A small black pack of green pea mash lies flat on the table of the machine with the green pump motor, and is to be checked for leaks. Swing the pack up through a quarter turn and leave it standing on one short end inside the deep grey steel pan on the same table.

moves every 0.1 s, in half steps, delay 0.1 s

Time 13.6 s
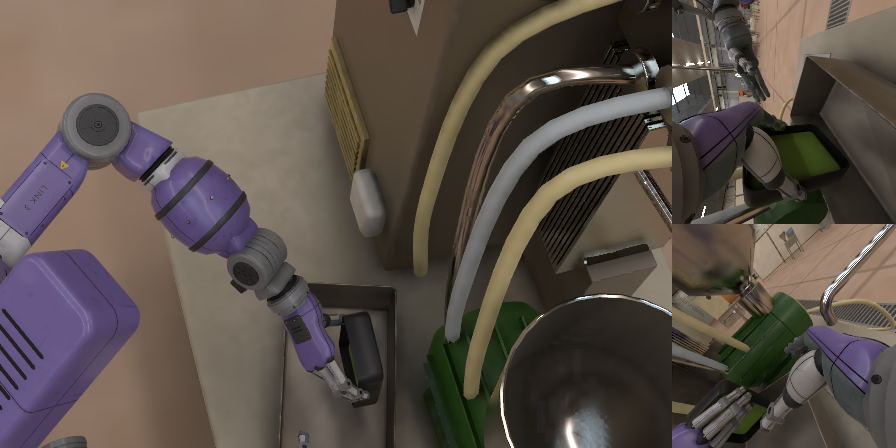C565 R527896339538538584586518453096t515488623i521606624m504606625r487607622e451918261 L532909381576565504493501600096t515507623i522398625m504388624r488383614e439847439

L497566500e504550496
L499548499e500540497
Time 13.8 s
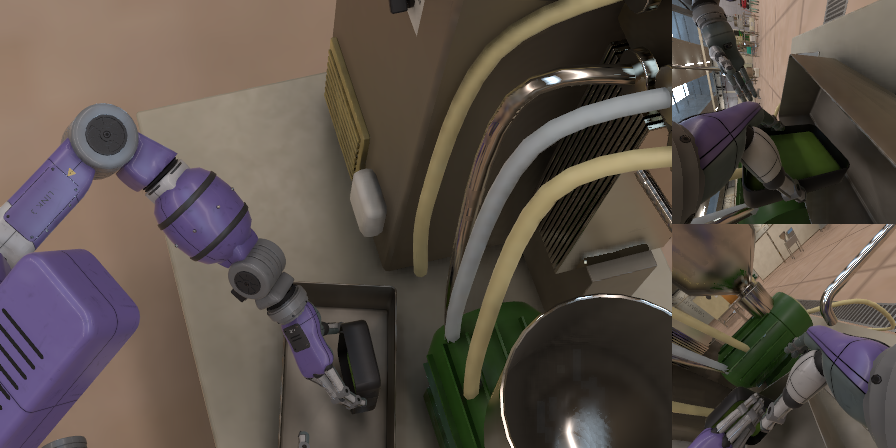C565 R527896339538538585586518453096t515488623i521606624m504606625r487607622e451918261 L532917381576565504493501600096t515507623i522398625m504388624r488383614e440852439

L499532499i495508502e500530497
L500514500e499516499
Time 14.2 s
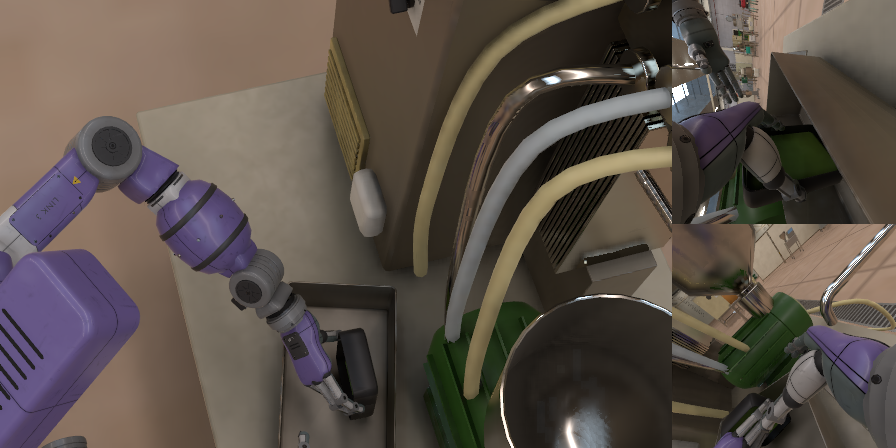C565 R526896339538538585586518453096t515488623i521606624m504606625r487607622e451918261 L532923381576565504493501600096t515507624i522397625m504387624r488383614e440857438

hold
hold
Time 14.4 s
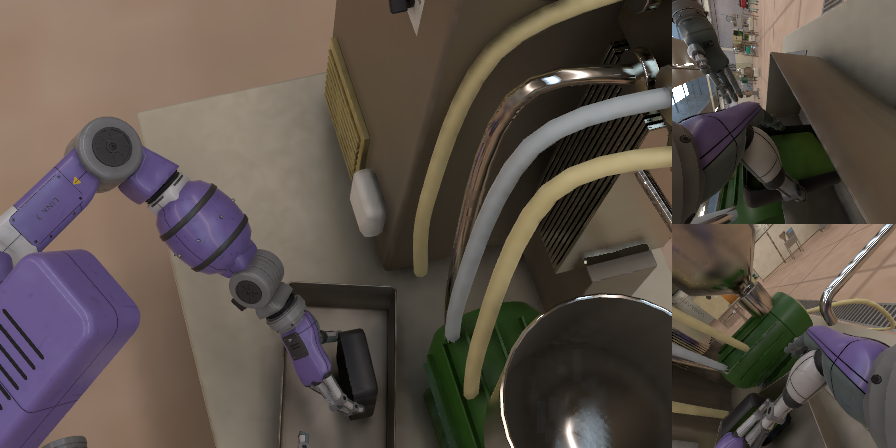C565 R527896339538538585586518453096t515488623i521606624m504606625r487607622e451918261 L531923381576565504493501600096t515507624i522397625m504387624r488383614e440857438

hold
L500500500
L500504500
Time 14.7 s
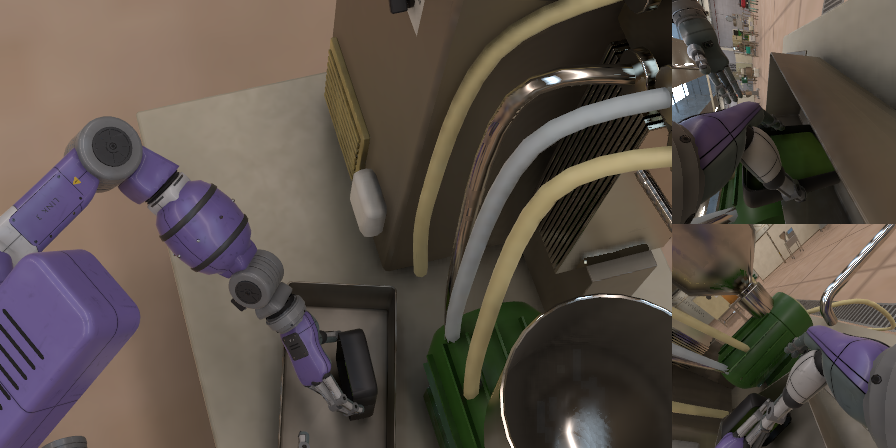C565 R527896339538538585586518453096t515488623i521606624m504606625r487607622e451918261 L531923381576565504493501600096t515507624i522397625m504387624r488383614e440857438

L499508501
L499508501
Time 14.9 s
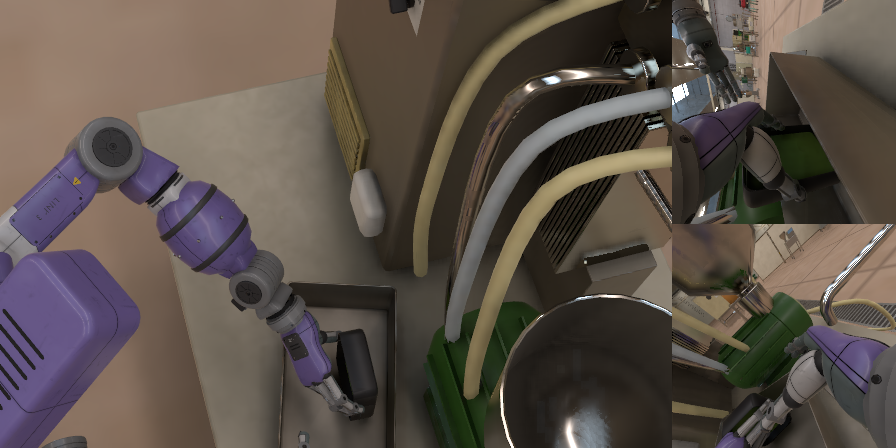C565 R527896339538538585586518453096t515488623i521606624m504606625r487607622e451918261 L532924381576565504493501600096t515507624i522397625m504387624r488383614e440858438

L500508500
L500508500
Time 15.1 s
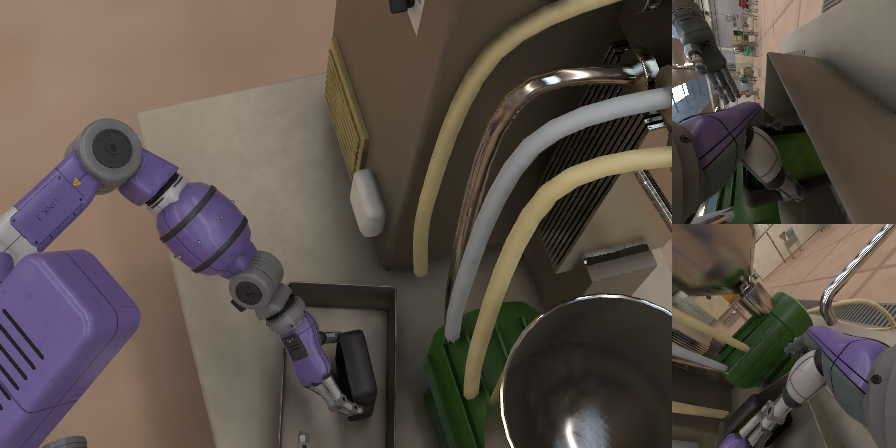C565 R527896339538538585586518453096t515488623i521606624m504606625r487607622e451918261 L531925381576565504493501600096t515507624i522397625m504387624r488383614e439859438

L499510499
L500508500
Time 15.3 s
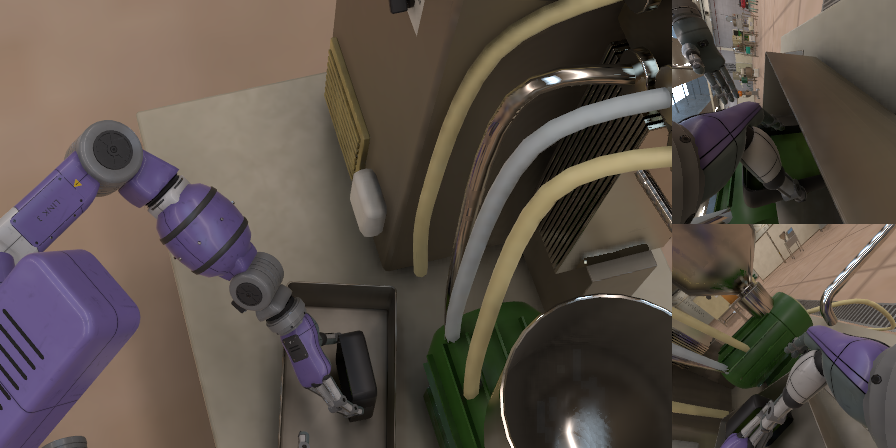C565 R527896339538538585586518453096t515488623i521606624m504606625r487607622e451918261 L531926381576565504493501600096t515507624i522397625m504387624r488383614e439860438

L500498500
L499496501t502472502i495508501m505522502
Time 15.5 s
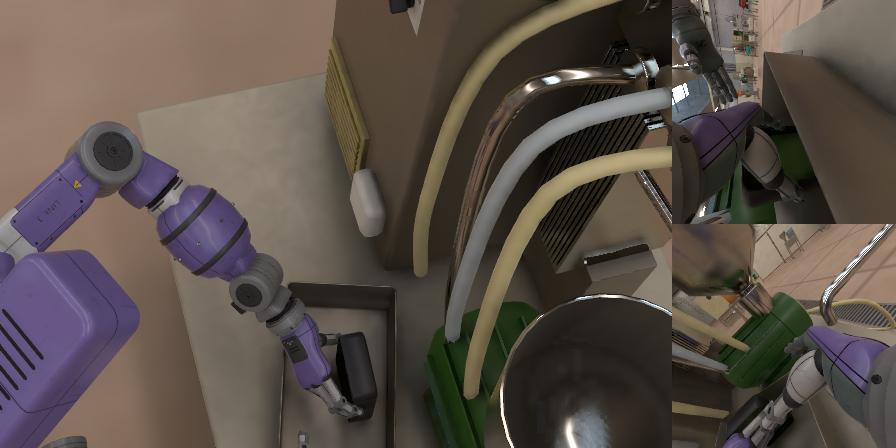C565 R526896339538538585586518453096t515488623i521606624m504606625r487607622e451918261 L532926381576565504493501600096t513507623i522397625m504387624r488383614e440859438

hold
hold
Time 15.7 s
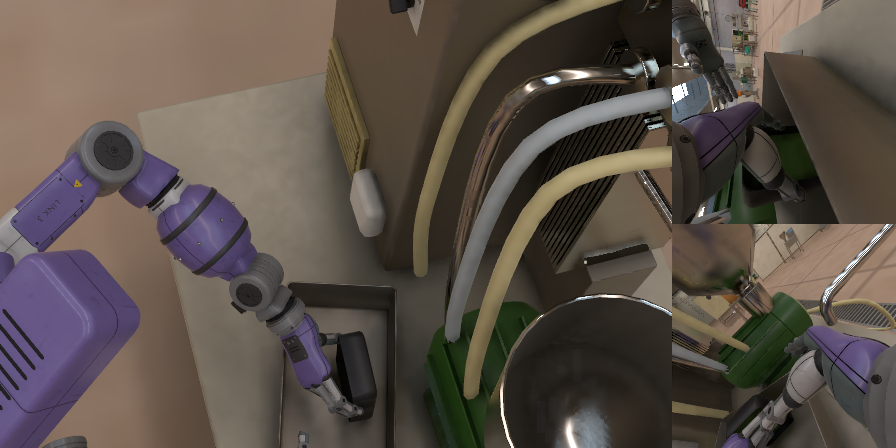C565 R527896339538538585586518453096t515488623i521606624m504606625r487607622e451918261 L531926381576565504493501600096t515507624i522398625m504387624r488383614e439859438

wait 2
L500500500t500484502i497503501m502512502
Lt500499500i499500500m500501500
Lt500501500i500499500m500499500r500499499
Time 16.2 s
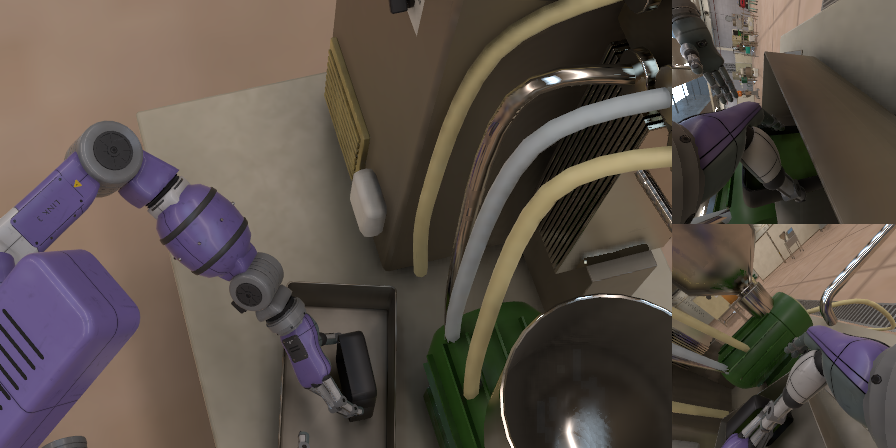C565 R526896339538538585586518453096t515488623i521606624m504606625r487607622e451918261 L531926381576565504493501600096t515507623i522397625m504386624r488383614e439859438

Lt500502500i500499500m501499499r500498498
Lt500502500i500497499m501499498r500497498
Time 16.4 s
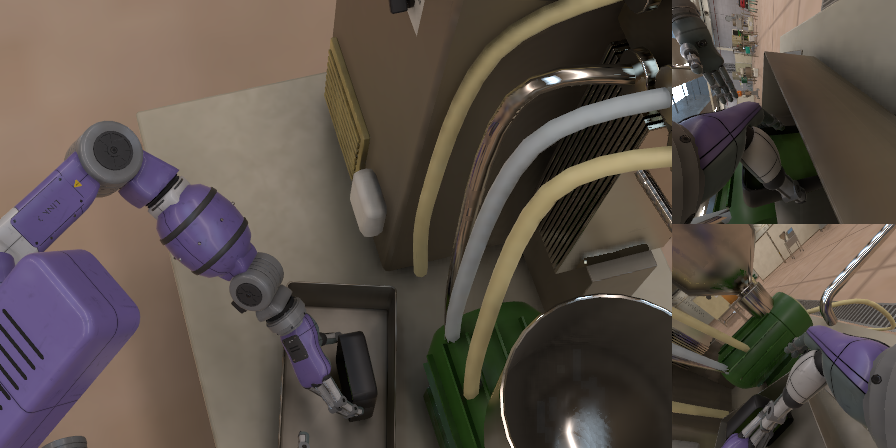C565 R526896339538538585586518453096t515488623i521606624m504606625r487607622e451918261 L532926381576565504493501600096t515509623i522397625m504385623r488382613e439859438

Lt500502500i500496498m500498498r500496498
Lt500508498i499489495m500494495r500491493
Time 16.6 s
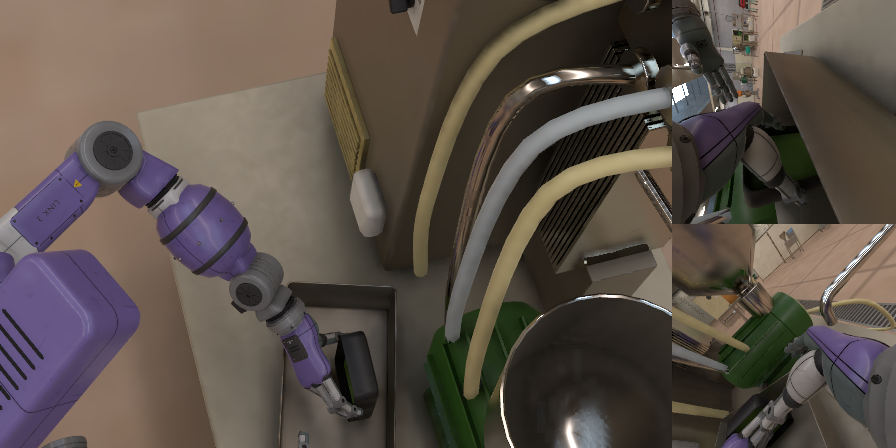C565 R526896339538538585586518453096t515488623i521606624m504606625r487607622e451918261 L531926381576565504493501600096t515511623i522396625m504384622r487380612e439859438

Lt501516492i499482488m500491491r500491493
Lt504517490i498476483m500491490r500492494
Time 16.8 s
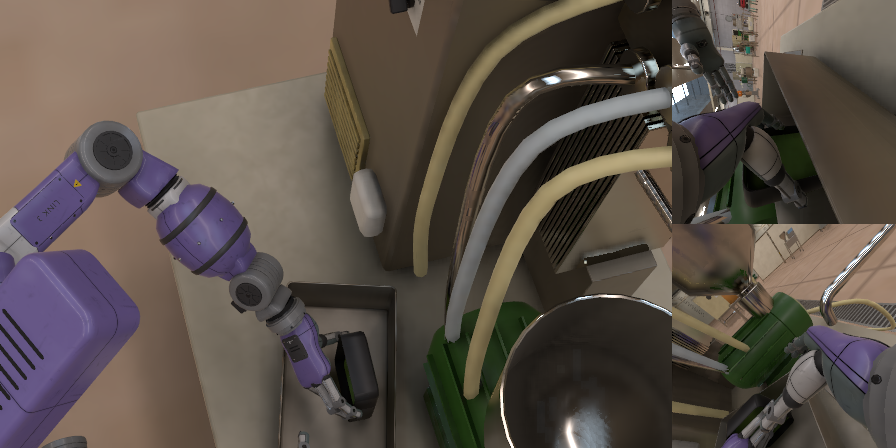C565 R526896339538538585586518453096t515488623i521606624m504606625r487607622e451918261 L531926381576565504493501600096t515517621i522389622m504380618r487374607e439860438

Lt501516489i499477481m500489490
Lt497512490i500488490m500493494r500498499
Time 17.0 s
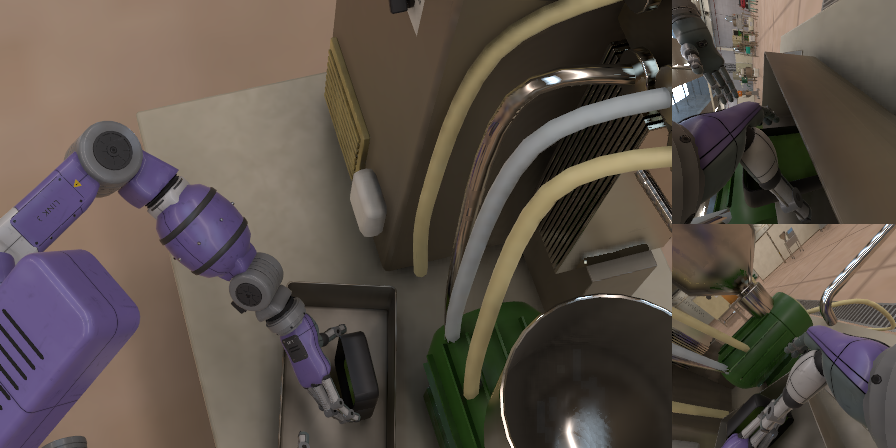C565 R526896339538538585586518453096t515488623i521606624m504606625r487607622e451918261 L531926381576565504493501600096t517529614i521374610m504374611r487370605e439860438

Lt498507493
Li500501501
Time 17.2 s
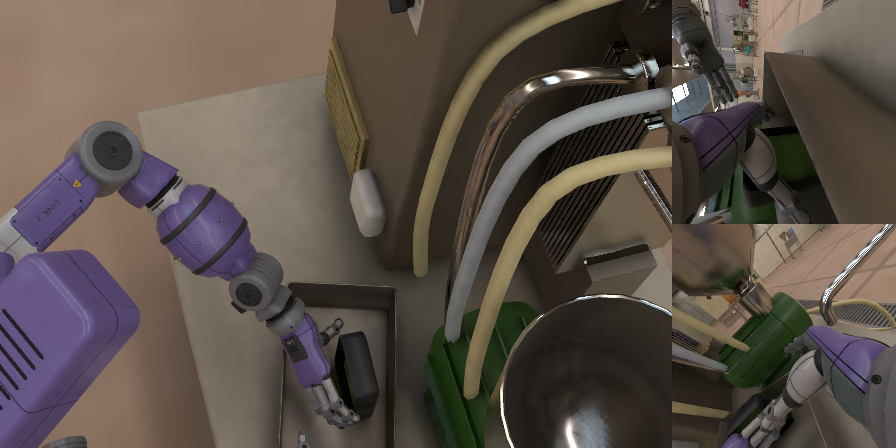C565 R526896339538538585586518453096t515488623i521606624m504606625r487607622e451918261 L531926381576565504493501600096t515536607i521369606m504370608r487370605e439860438

Lt501502498
L497496500t500501499
L490488499
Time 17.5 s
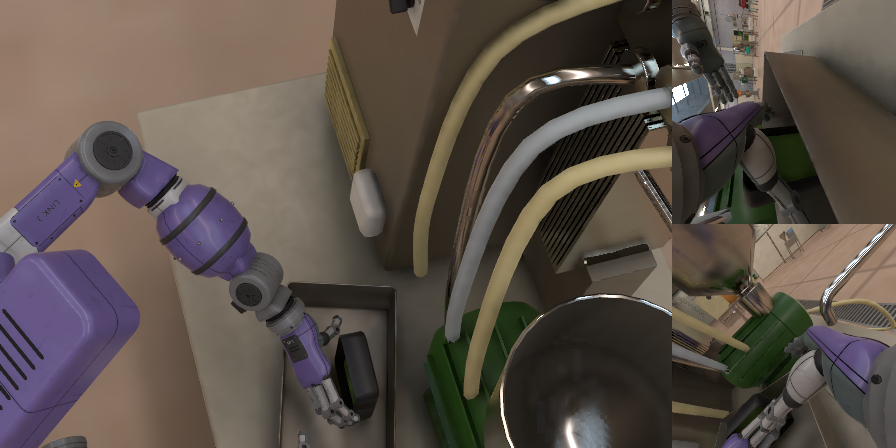C565 R526896339538538585586518453096t515488623i521606624m504606625r487607622e451918261 L531926381576565504493501600096t515536607i521370607m504370608r487370605e439859438

L480478498
L473466497
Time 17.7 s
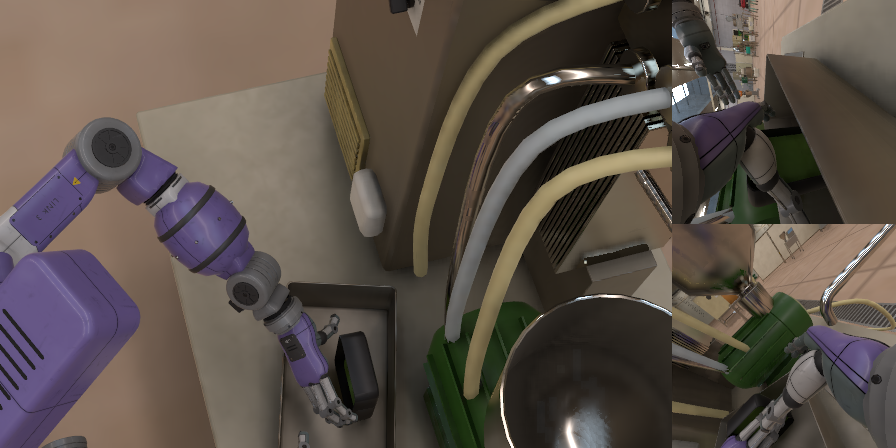C565 R526896339538538585586518453096t515488623i521606624m504606625r487607622e451918261 L529923381576565504493501600096t515536606i521370607m504370608r487370605e439855439

L467452497
L463436499
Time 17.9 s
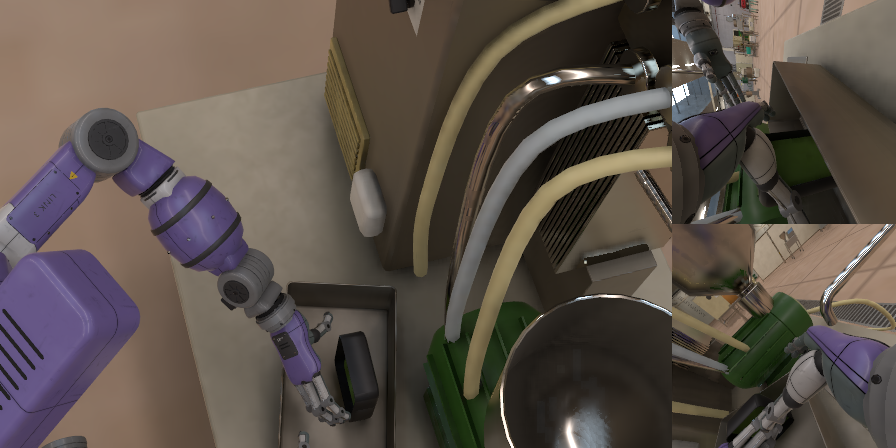C565 R527896339538538585586518453096t515488623i521606624m504606625r487607622e451918261 L526918381576565504493501600096t515536606i521370607m504370608r487370605e438847440

L460424499
L463414499
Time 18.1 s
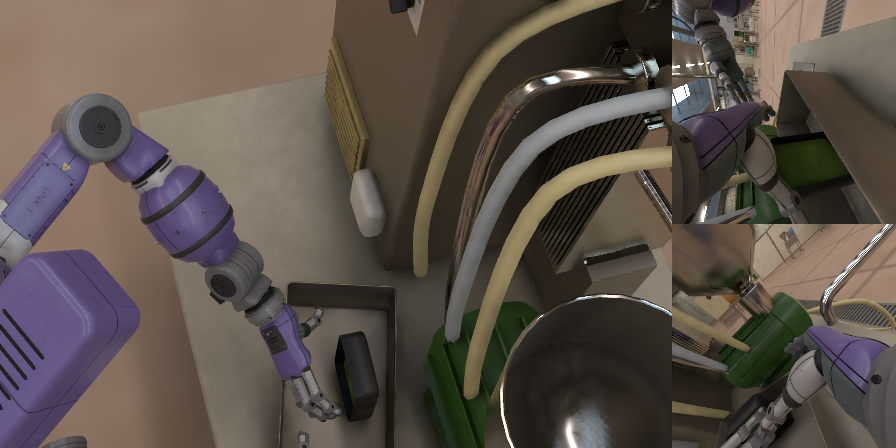C565 R526896339538538585586518453096t515488623i521606624m504606625r487607622e451918261 L521910381576565504493501600096t515536606i521370607m504370608r487370605e436836440

L467410497
L473412497
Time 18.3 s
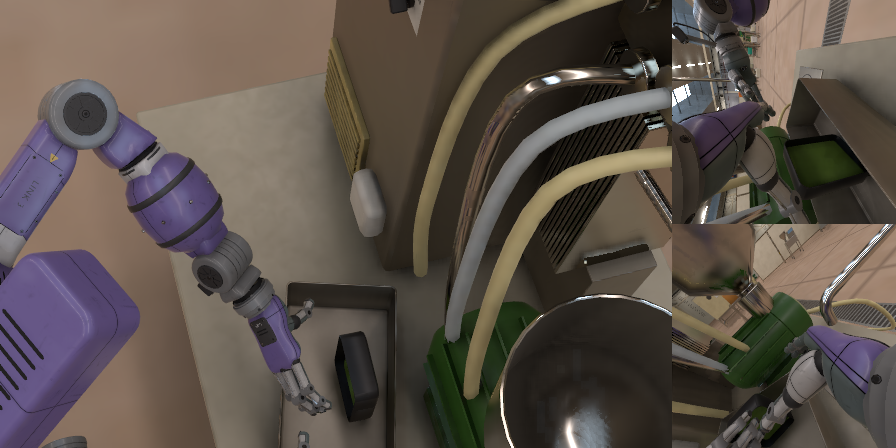C565 R526896339538538585586518453096t515488623i521606624m504606625r487607622e451918261 L518900380576565504493501600096t515536606i521370607m504370608r487370605e432827440

L480424498
L486438498
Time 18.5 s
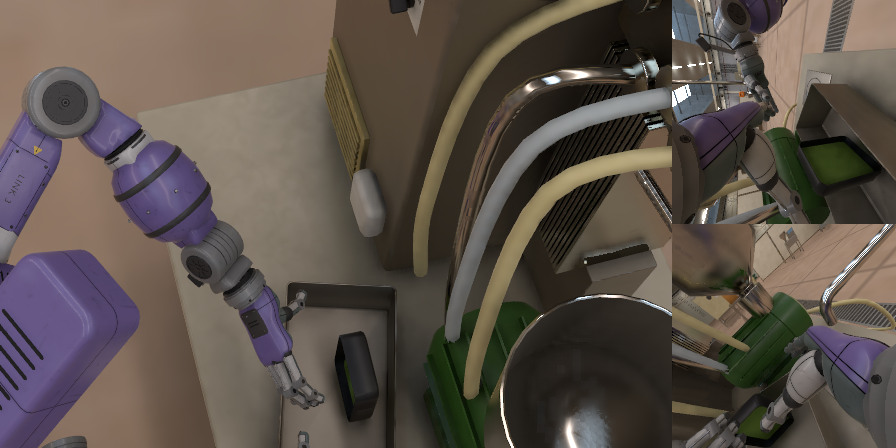C565 R526896339538538585586518453096t515488623i521606624m504606625r487607622e451918261 L515892380576565504493501600096t515536606i521370607m504370608r487370605e428821440

L491456498
L496478499
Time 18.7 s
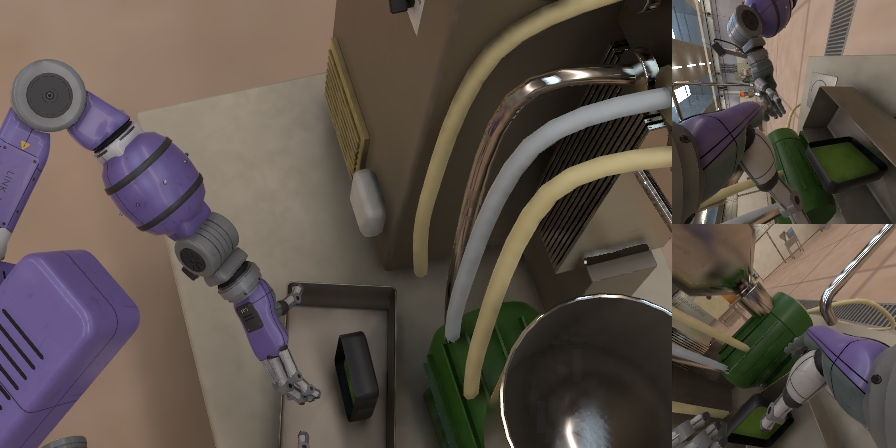C565 R526896339538538585586518453096t515488623i521606624m504606625r487607622e451918261 L514887380576565504493501600096t515536606i521370607m504370608r487370605e425818440

hold
hold
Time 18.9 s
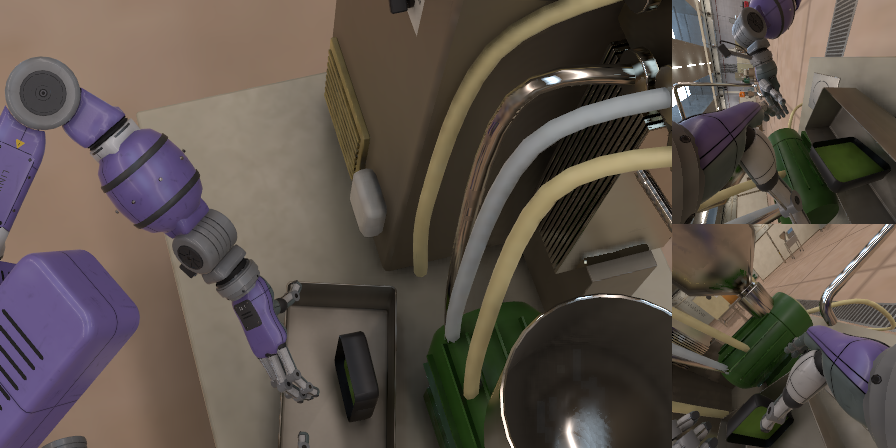C565 R526896339538538585586518453096t515488623i521606624m504606625r487607622e451918261 L514886380576565504493501600096t515536606i521370607m504370608r487370605e425818440

hold
hold
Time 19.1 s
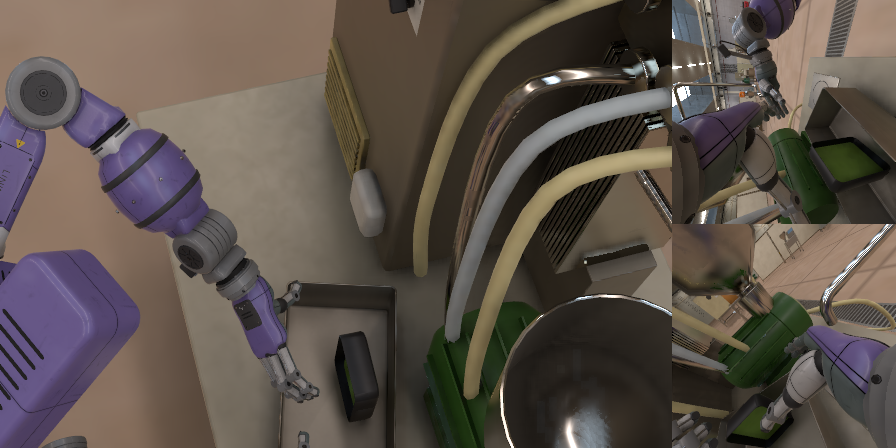C565 R526896339538538585586518453096t515488623i521606624m504606625r487607622e451918261 L514886380576565504493501600096t515536606i521370607m504370608r487370605e425818440

hold
hold
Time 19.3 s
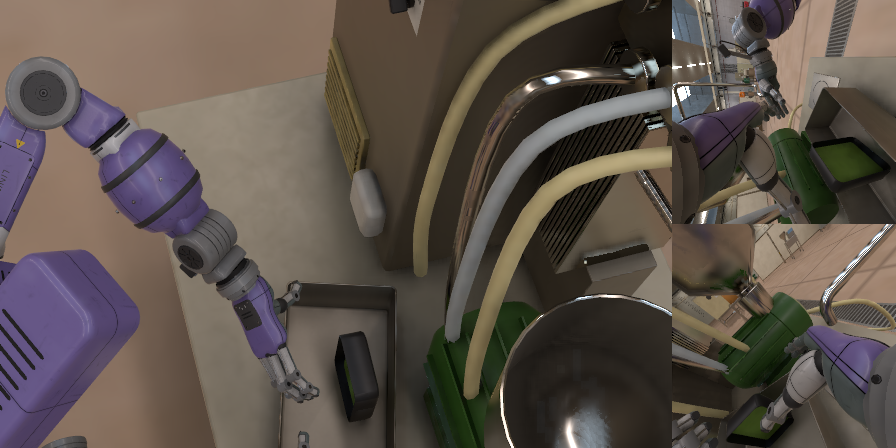C565 R526896339538538585586518453096t515488623i521606624m504606625r487607622e451918261 L514886380576565504493501600096t515536606i521370607m504370608r487370604e425818440

hold
hold
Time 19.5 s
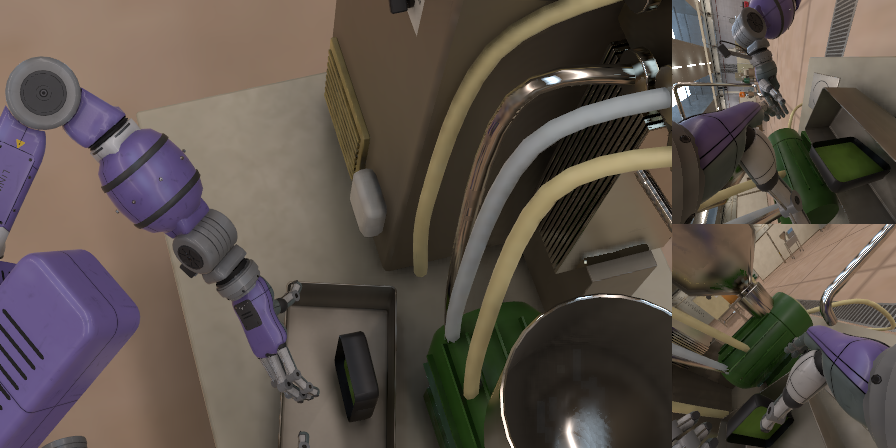C565 R526896339538538585586518453096t515488623i521606624m504606625r487607622e451918261 L514886380576565504493501600096t515536606i521370607m504370608r487370605e425818440

done
